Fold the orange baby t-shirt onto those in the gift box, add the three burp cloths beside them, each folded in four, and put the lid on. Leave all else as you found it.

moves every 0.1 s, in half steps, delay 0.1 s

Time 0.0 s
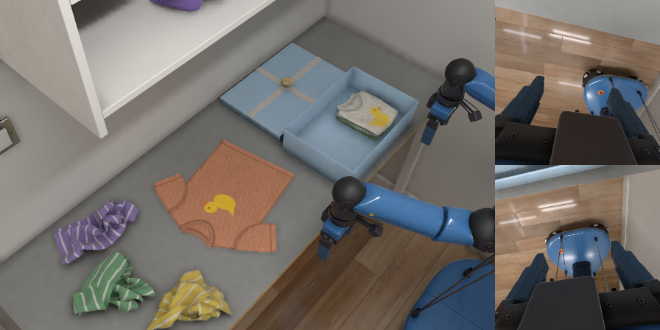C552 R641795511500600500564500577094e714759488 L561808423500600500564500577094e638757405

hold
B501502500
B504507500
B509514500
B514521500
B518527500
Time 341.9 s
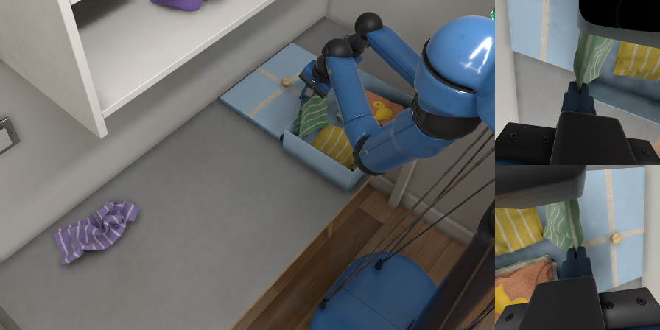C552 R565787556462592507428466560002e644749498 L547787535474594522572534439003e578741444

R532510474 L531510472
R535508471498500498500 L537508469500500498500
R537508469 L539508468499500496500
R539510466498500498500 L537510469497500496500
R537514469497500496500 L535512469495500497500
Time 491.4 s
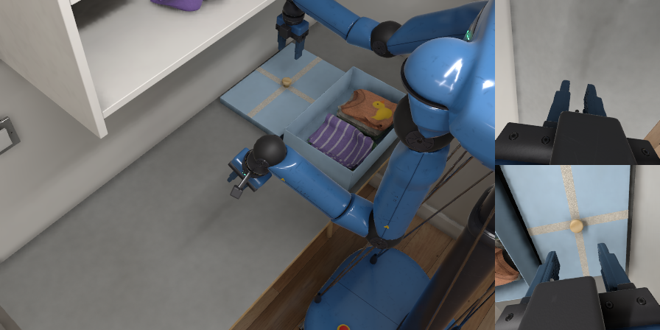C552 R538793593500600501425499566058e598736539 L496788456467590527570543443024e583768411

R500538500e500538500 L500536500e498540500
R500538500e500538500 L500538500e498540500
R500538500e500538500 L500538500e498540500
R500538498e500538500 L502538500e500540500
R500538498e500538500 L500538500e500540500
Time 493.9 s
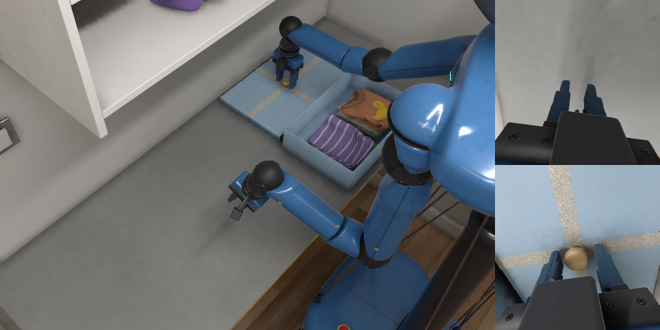C552 R537826592500600500425500566048e597756540 L496809456467590527570543443024e582790411

R500508500
R500502500
hold
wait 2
R500500500498500500460
R500500500498500500460
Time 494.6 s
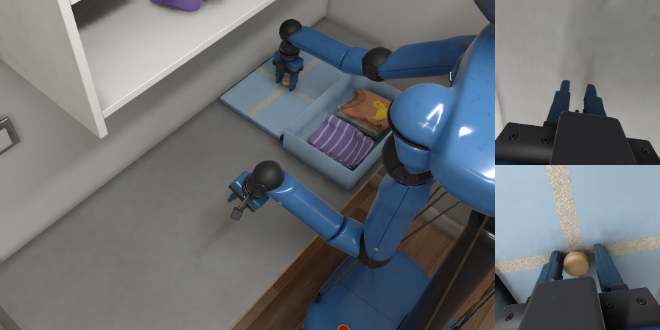C552 R537827592500600500425500566048e597756541 L496809456467590527570543443024e582790411

R500500500500500500460
hold
R500500500500500500460
R500500500500500500490
R500500500500500500490
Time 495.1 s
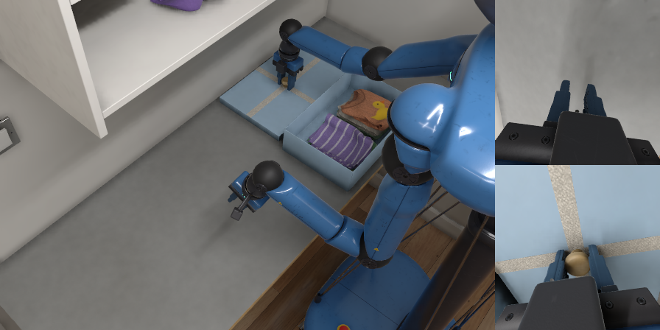C552 R537827592500600500425500566033e597756541 L496809456467590527570543443024e582790411

R500500500500500500490
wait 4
R500496500 L500496500
R500488500e500488500 L500488500e498490500
R500476500e498474500 L500474500e500474500
R502462500e498462500 L502462500e500462500
R502450498e500460500 L502454500e498458500
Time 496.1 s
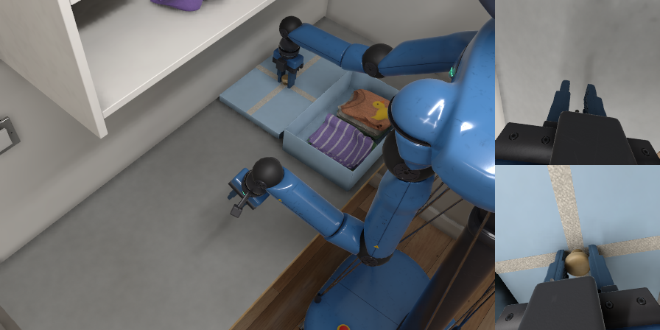C552 R537824592500600499425500566033e597753541 L496805456467590527570543443024e582788411

R502442498e502460498 L502446498e494458503
R500450500e500458500 L500450498e496458503
R500456500e498456500 L500456500e498458500
R500458500e498458500 L500458500e500458500
R500456500e500458500 L500458500e500460500
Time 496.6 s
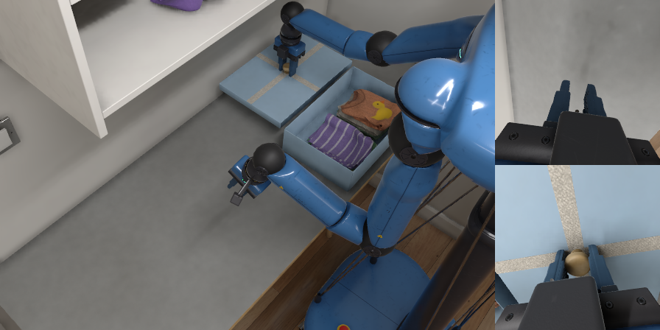C552 R537809592500600500425500566033e597740540 L496791456467590527570543443024e581774411

R502456500e500458500 L500458500e500460500
R502458500e500458500 L502460500e500458500
R502460498e498458500 L502460500e502458500
R500458498e498456500 L500460500e500458500
R500456500e498456500 L500458500e498458500
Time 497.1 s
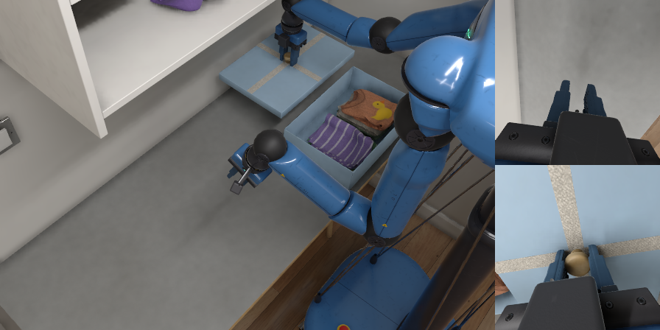C552 R537798592500600499425500566033e597728540 L496779456467590527570543443024e581762411

R500456500e498456500 L500458500e500458500
R500458500e498456500 L502458498e500458500
R500464500e498456500 L502464498e504458499
R502474500e498460502 L500476500e506464497
L500490500
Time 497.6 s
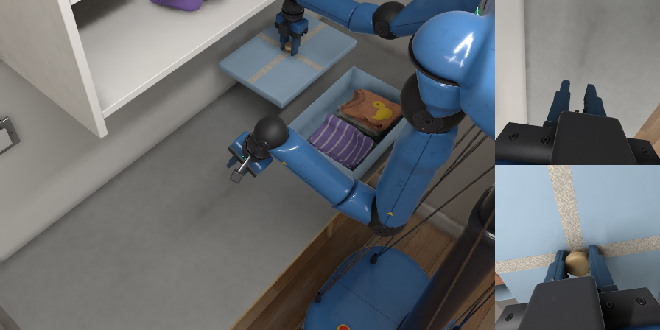C552 R537788592500600500425500566033e597716541 L496769456467590527570543443024e582751411

hold
L500498500
R498496500
hold
hold
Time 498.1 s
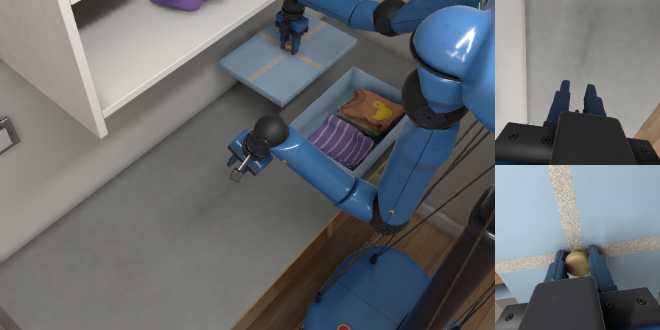C552 R537788592500600500425500566033e597716541 L496769456467590527570543443024e582750411

R507498493
R514498487
R521498480
R526498473
R531500468
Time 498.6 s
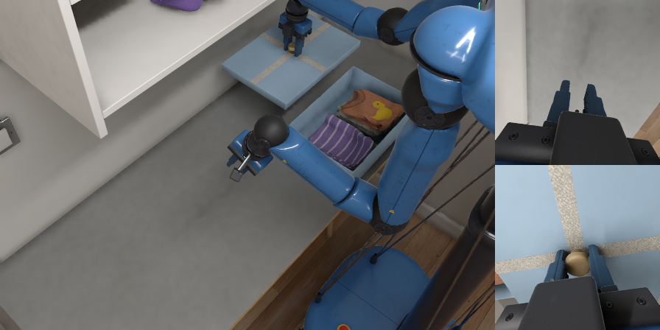C552 R541787588500600500425500566033e602724536 L496769456467590527570543443024e582750411

R534500465
R534500463
R534502463500498498500
R534502465
R534502465
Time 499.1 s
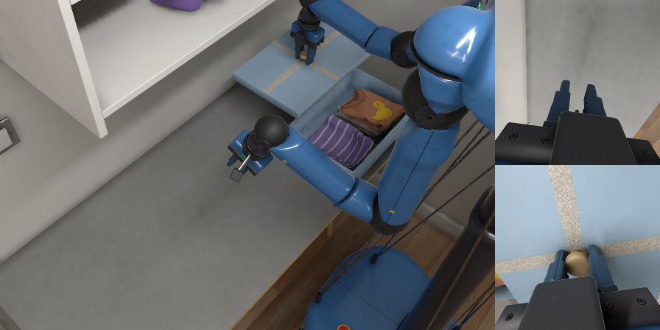C552 R550788580500600500424500565033e610733529 L496769456467590527570543443024e582750411

R534502463
R534504463
R534504465
R534504465
R534504463
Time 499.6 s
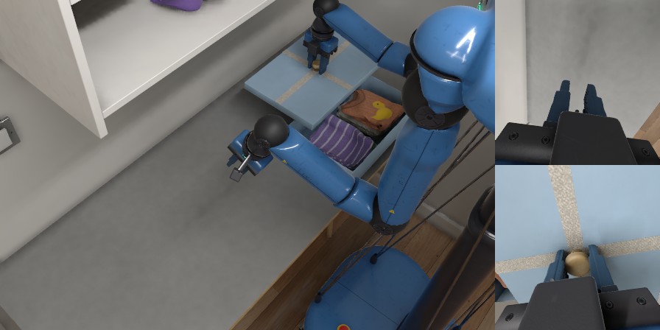C552 R559789570500600500424500565033e619741520 L496769456467590527570543443024e582750411

R534504463
R536504463
R536504463
R534506463
R534508465
